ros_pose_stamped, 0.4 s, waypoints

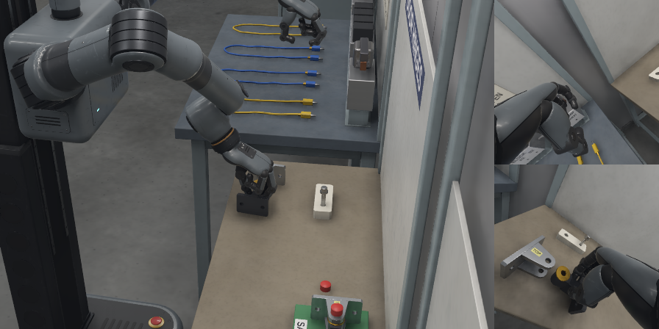R 482 -70 44, 0 1 -100, 100 -5 0, 12, tips 17 33 123, 25 62 125, 6 62 125, -14 43 56. L 528 311 251, 1 1 -100, -100 0 -1, 21, tips 17 -20 108, 26 -72 109, 6 -44 75, -13 -41 66. Base. Camera 728 -1373 946, -17 83 -53, 98 20 0
right_pose: {position: {x: 0.4815, y: -0.0698, z: 0.0444}, orientation: {x: -0.725, y: -0.688, z: -0.002, w: 0.002}}
right_gripper: {position: 0.0120}
right_thumb: {thumb_x: 0.0170, thumb_y: 0.0333, thumb_z: 0.1231}
right_index: {index_x: 0.0248, index_y: 0.0617, index_z: 0.1246}
right_middle: {middle_x: 0.0056, middle_y: 0.0618, middle_z: 0.1246}
right_ring: {ring_x: -0.0136, ring_y: 0.0431, ring_z: 0.0563}
left_pose: {position: {x: 0.5277, y: 0.3112, z: 0.2513}, orientation: {x: -0.706, y: 0.708, z: -0.002, w: 0.006}}
left_gripper: {position: 0.0210}
left_thumb: {thumb_x: 0.0170, thumb_y: -0.0203, thumb_z: 0.1078}
left_index: {index_x: 0.0263, index_y: -0.0719, index_z: 0.1087}
left_middle: {middle_x: 0.0056, middle_y: -0.0437, middle_z: 0.0747}
left_ring: {ring_x: -0.0131, ring_y: -0.0405, ring_z: 0.0665}
base: {forward: 0.0000, left: 0.0000, turn_left: 0.000}

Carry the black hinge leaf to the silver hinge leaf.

right_pose: {position: {x: 0.4814, y: -0.0667, z: 0.0387}, orientation: {x: -0.726, y: -0.688, z: -0.003, w: 0.001}}
right_gripper: {position: 0.0000}
right_thumb: {thumb_x: 0.0200, thumb_y: 0.0585, thumb_z: 0.1125}
right_index: {index_x: 0.0239, index_y: 0.0463, index_z: 0.1188}
right_middle: {middle_x: 0.0056, middle_y: 0.0482, middle_z: 0.1184}
right_ring: {ring_x: -0.0135, ring_y: 0.0431, ring_z: 0.0562}
left_pose: {position: {x: 0.5269, y: 0.3113, z: 0.2516}, orientation: {x: -0.706, y: 0.708, z: -0.003, w: 0.006}}
left_gripper: {position: 0.0209}
left_thumb: {thumb_x: 0.0170, thumb_y: -0.0205, thumb_z: 0.1078}
left_index: {index_x: 0.0259, index_y: -0.0720, index_z: 0.1086}
left_middle: {middle_x: 0.0056, middle_y: -0.0437, middle_z: 0.0744}
left_ring: {ring_x: -0.0132, ring_y: -0.0405, ring_z: 0.0666}
